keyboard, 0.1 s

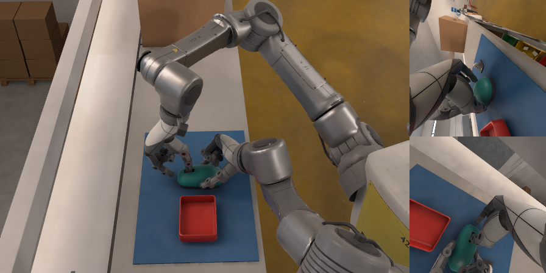R -71 853 809, 42 91 -4, -90 42 9, 17, tips 14 26 134, 17 72 135, 7 47 80, -11 43 71. L -7 865 812, -66 75 2, 4 6 -100, 33, tips 13 -15 134, 18 -80 135, 7 -48 67, -11 -46 60. Camera 891, -1 68 73, 100 1 0

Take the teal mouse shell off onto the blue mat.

R> x15 thumb 0 1 -1 L> r1 x15
